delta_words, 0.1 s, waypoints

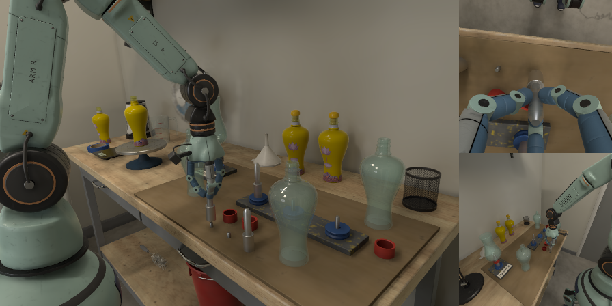R -75 311 705, -1 100 0, -28 0 96, 10, tips 0 -12 146, 11 6 146, -13 8 146. Base. Camera 419, -2 29 96, 100 7 0

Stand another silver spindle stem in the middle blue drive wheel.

R right 66 up 35 away 4 tipaway 0 close 10t500517490i479488485m522487485 B500500500
